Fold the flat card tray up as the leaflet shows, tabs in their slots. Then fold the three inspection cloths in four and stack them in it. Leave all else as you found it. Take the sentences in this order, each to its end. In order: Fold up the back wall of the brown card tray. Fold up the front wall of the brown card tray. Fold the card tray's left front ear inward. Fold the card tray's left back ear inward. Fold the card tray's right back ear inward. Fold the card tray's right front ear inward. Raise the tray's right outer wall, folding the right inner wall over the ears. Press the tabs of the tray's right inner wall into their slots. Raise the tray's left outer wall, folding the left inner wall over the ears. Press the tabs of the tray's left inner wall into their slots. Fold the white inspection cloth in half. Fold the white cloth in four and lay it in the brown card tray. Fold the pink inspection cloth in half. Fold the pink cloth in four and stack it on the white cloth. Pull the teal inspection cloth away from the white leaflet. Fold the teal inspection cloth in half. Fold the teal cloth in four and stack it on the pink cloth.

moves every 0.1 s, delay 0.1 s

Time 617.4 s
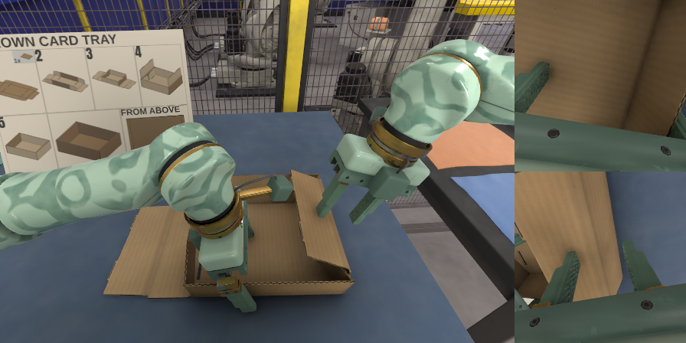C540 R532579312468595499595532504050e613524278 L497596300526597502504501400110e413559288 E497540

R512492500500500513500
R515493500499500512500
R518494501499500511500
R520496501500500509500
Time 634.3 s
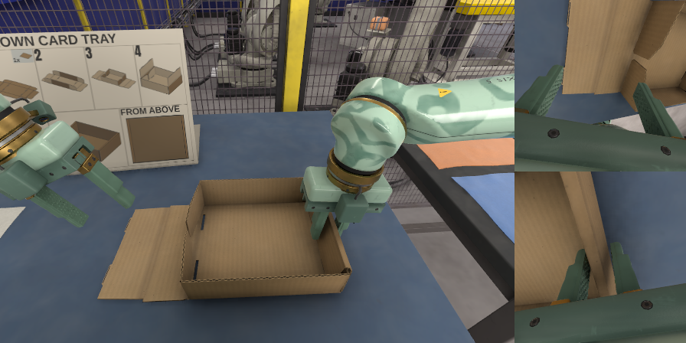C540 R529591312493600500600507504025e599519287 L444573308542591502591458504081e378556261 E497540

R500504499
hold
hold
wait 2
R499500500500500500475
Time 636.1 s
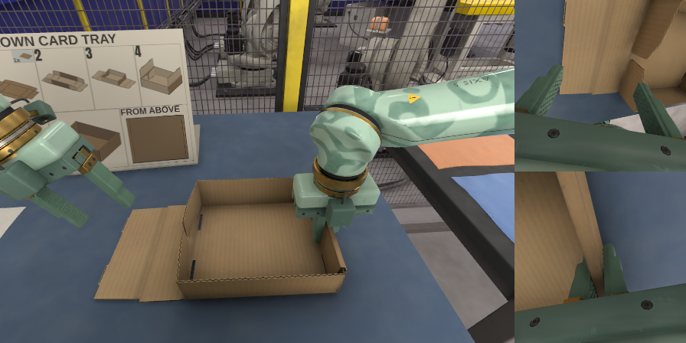C540 R528593312502600500600498504009e593518290 L444573308542591502591458504081e378556261 E497540

hold
R502499499500500499520
R502494499500500500500
R501483499500500501500e502490495
R500472499500500501500e502484492 Le501503500
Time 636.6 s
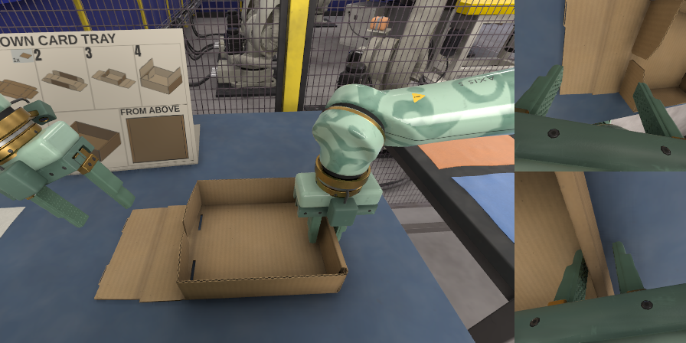C540 R529592312501600500600499504029e594517289 L444573308542591502591458504081e378556261 E497540

R499467500e502481491
R500468500500500500500
R500474500
R500482499
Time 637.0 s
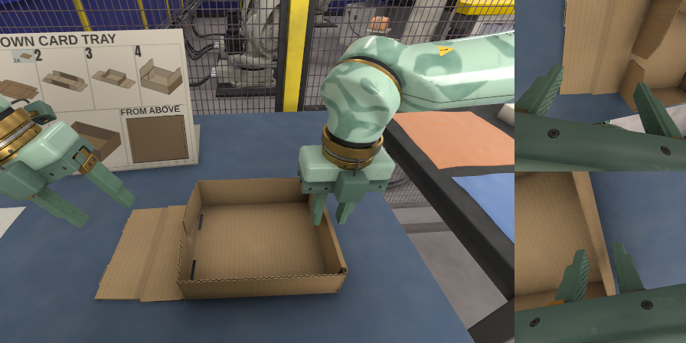C540 R528579312500600500600500504029e595510285 L445573308542591502591458504081e378557261 E497540

R500491499
hold
hold
R500502500500500500471
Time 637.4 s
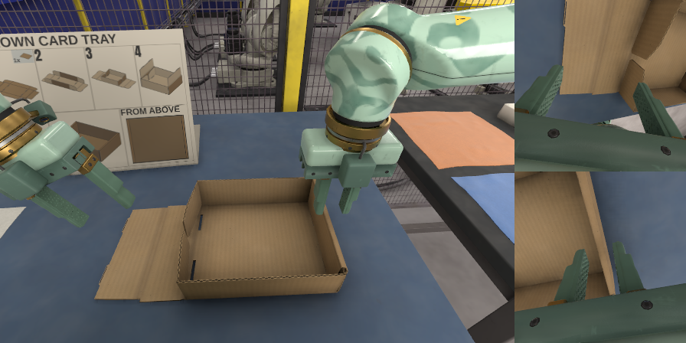C540 R528575312500600500600500504029e594508284 L444573308542591502591458504081e378557261 E497540

R499504500
R500506499
R500507499
R500506499
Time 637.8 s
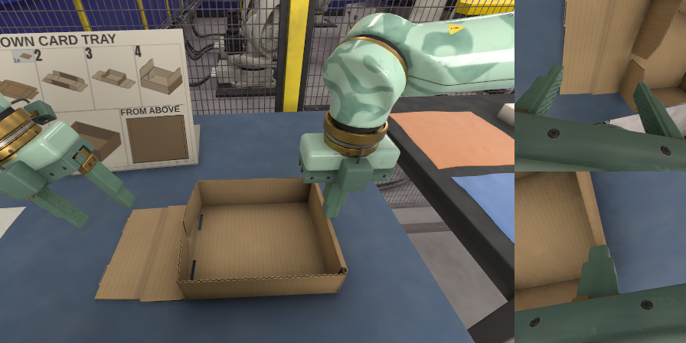C540 R528577312500600500600500504000e594509285 L444573308542591502591458504081e378557261 E497540

R500505499
R500505500
R500504500
R500503499
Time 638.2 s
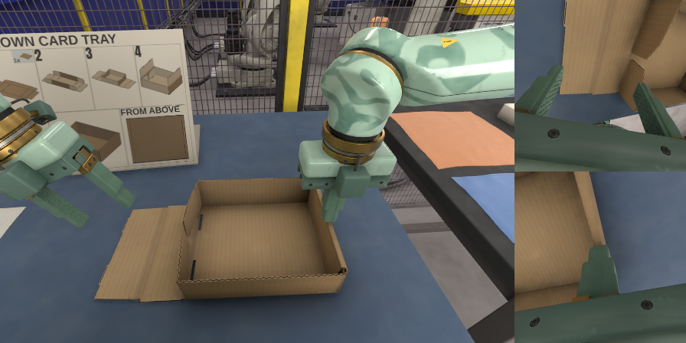C540 R528579312500600500600500504000e594510286 L444573308542591502591458504081e378557261 E497540

R500504499
hold
hold
R500505499
R500506499
R500508499
R500509499 L500500500
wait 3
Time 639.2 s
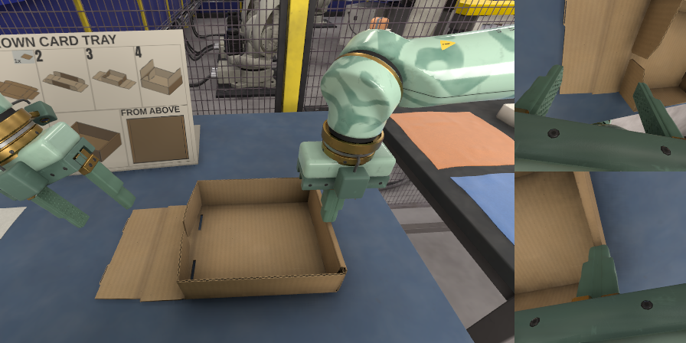C540 R528580312500600500600500504000e594511286 L444573309542591502591458504081e378557261 E497540

R501503498500501500500
R501497499500502500500
R500492507
R500489518
R500493526
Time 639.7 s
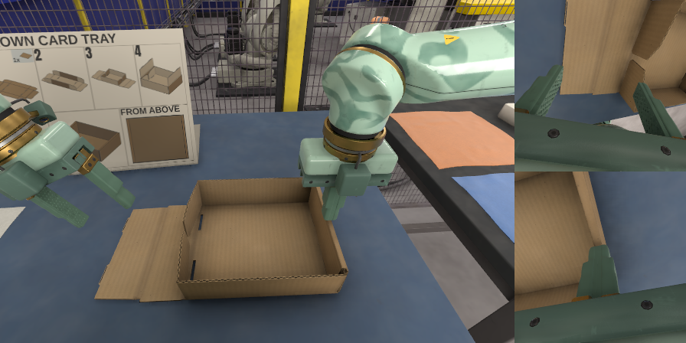C540 R528578313500600500600500502000e594510286 L444573308542591502591458504081e378557261 E497540

R500498529
R500499519
R500499506
hold
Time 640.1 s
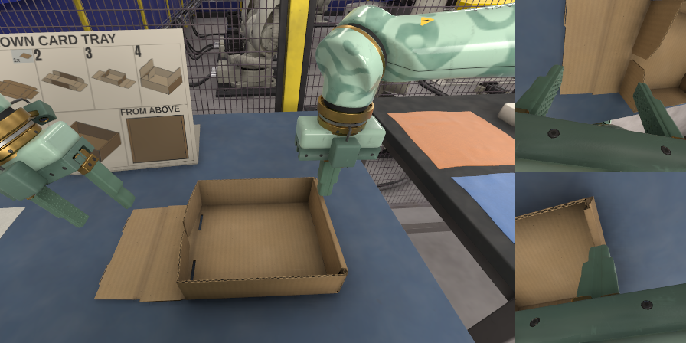C540 R528576323500600499600500502000e590510288 L444573308542591502591458504081e378557261 E497540

hold
R501508499500500500531
R501516499
R501522499
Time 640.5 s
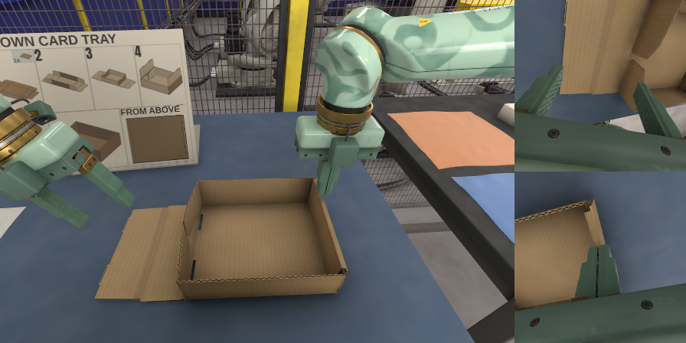C540 R528578324500600500600500502015e590511288 L444573308542591502591458504081e378557261 E497540

R501525499
R501524499
R500520500
R500511500
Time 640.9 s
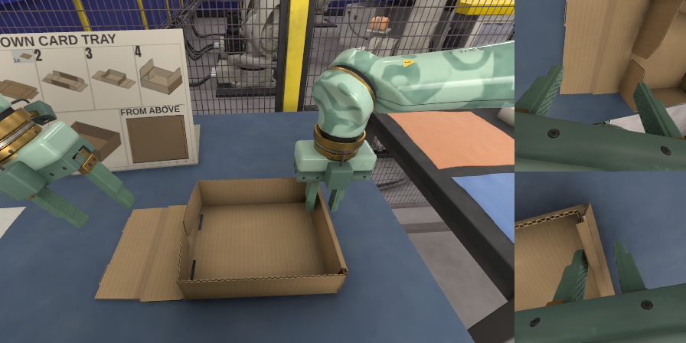C540 R529588324500600499600500502031e591517290 L444573308542591502591458504081e378557261 E497540

hold
hold
hold
hold
R499500499500500500492
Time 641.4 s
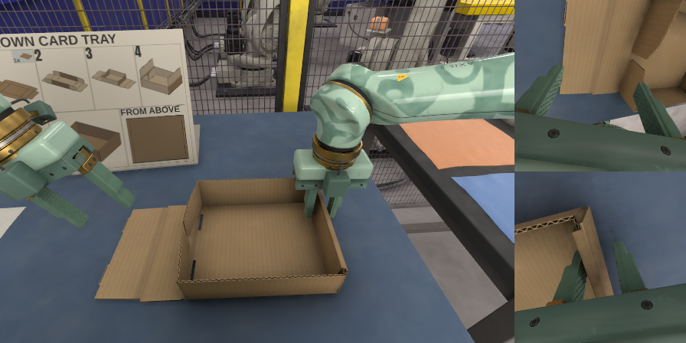C540 R529591324500600500600500502031e591518291 L444573308542591502591458504081e378557261 E497540

hold
R499499500500500500492
hold
R500500499501500500494
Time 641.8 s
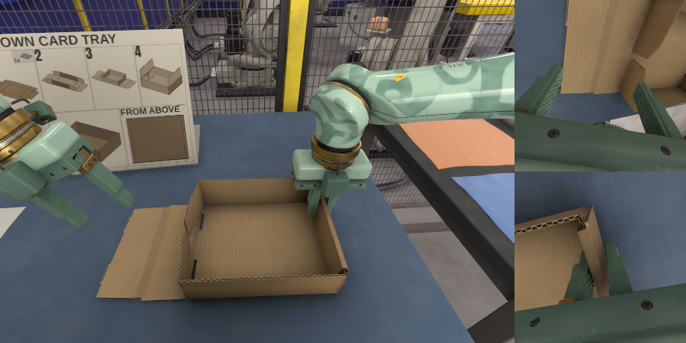C540 R528591324500600500600500502015e590518291 L444573308542591502591458504081e378557261 E497540

R500500499
R500500499500500500496
hold
hold
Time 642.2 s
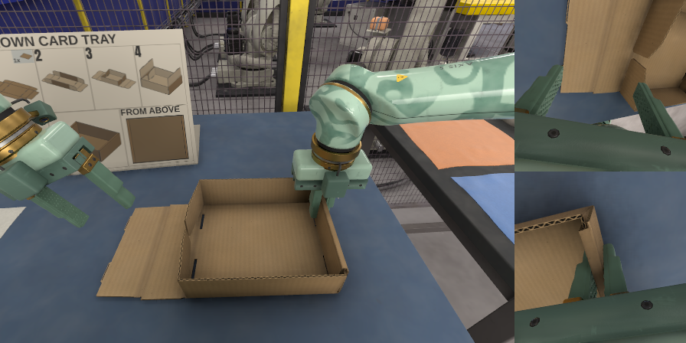C540 R528591324500600500600500502009e590518291 L444573308542591502591458504081e378557261 E497540

R500502499
R500504499500500500497
R500507499500500500497
R500509499500500500497
R500511499
R500513499
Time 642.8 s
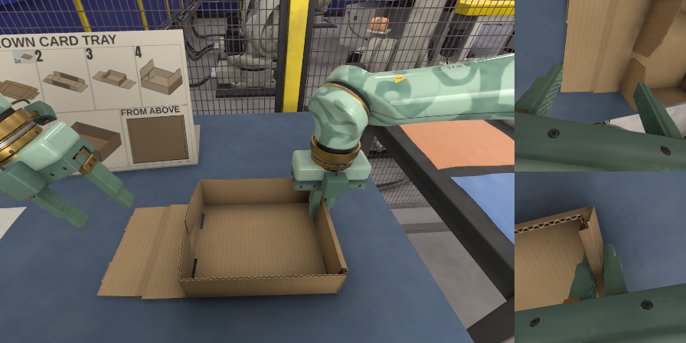C540 R528591324500600501600500502009e590519292 L444573309542591502591458504081e378557261 E497540

R500513499
R500513499
hold
hold
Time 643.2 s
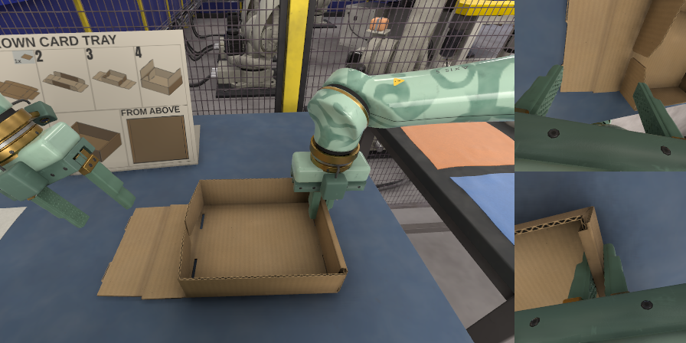C540 R528592324500600501600500503010e590519292 L444573309542591502591458504081e378558262 E497540

hold
hold
hold
R500505499
R500499499
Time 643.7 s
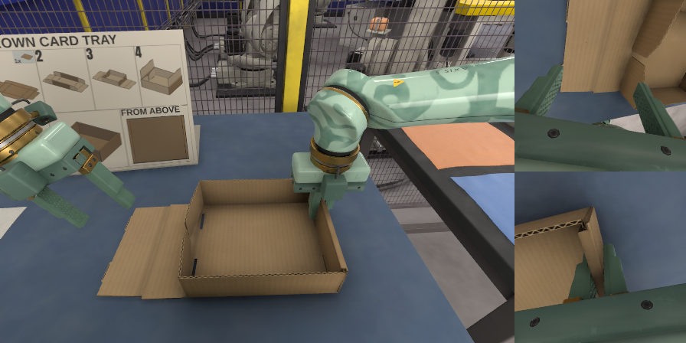C540 R528592324500600501600500502009e590519292 L444573309542591502591458504081e378557262 E497540

R500497499
R500496499
hold
hold
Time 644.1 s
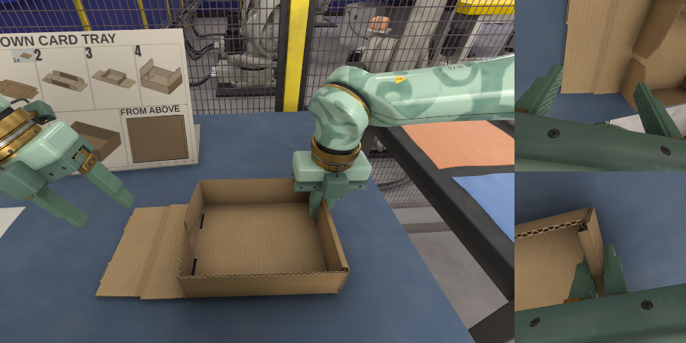C540 R528591324500600500600500502009e590518291 L444573308542591502591458504081e378557261 E497540

hold
R500495500500500500520
R500489499
R500479495
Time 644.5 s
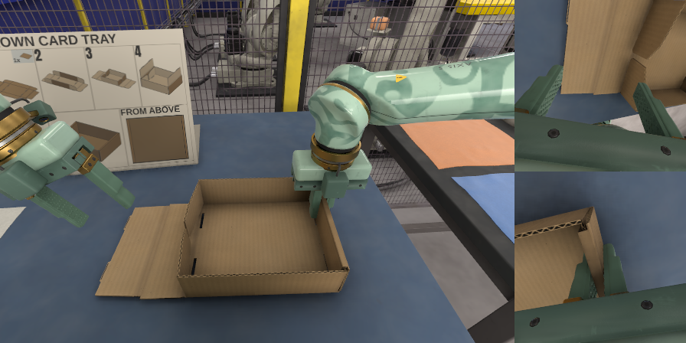C540 R528591324500600500600500502013e590518291 L444573308542591502591458504081e378557261 E497540

R500471489e504482492
R500471483e506481489
R500477479e506485490
R500487477
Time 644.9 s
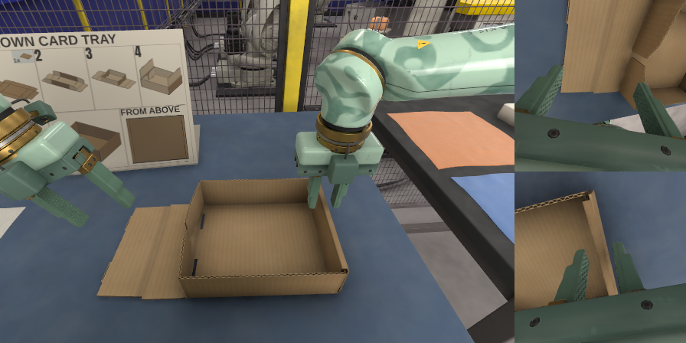C540 R528580320500600501600500502029e592512288 L444573309542591502591458504081e378557261 E497540

R501496478499501500500
R501499487
hold
hold
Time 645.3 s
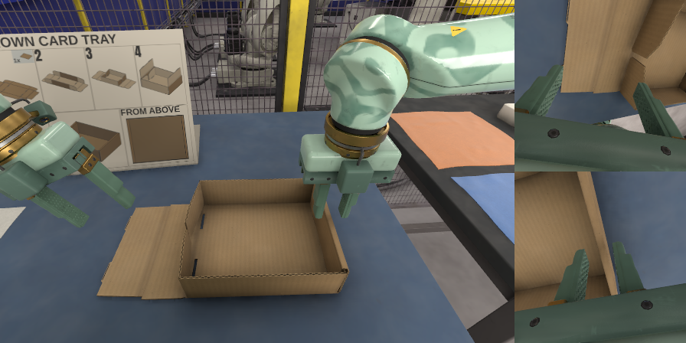C540 R529577311500600501600500502029e595509285 L444573308542591502591458504081e378557261 E497540

R500500499
R500500499500500500492
hold
R500502500500500500492
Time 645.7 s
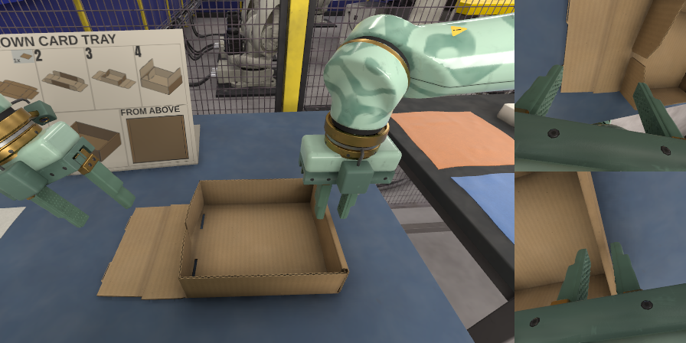C540 R529577311500600500600500502021e595509285 L444573308542591502591458504081e378557261 E497540

R500505499
R500506499500500500495
R500507499
R500507499500500500497
